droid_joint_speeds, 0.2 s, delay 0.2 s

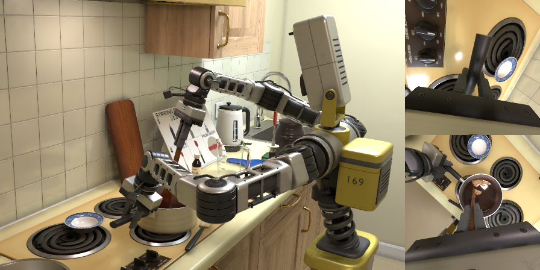R joints 113 -18 -82 52 -80 87 12, 442 200 285, 19 24 -95, 87 -50 5, 9. L joints 67 80 -68 109 -108 70 124, 466 401 93, 42 4 -91, 91 4 42, 23. Torso joints 467. Base. Camera -375 1341 673, 52 -81 -25, -83 -55 4

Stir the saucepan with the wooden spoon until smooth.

[0.04, -0.18, -0.40, -0.53, 0.29, -0.21, -0.38, 1.00, 0.01, 0.00, 0.00, 0.00, 0.00, 0.01, 0.00, 0.84, -0.003, 0.000, 0.000, 0.00]
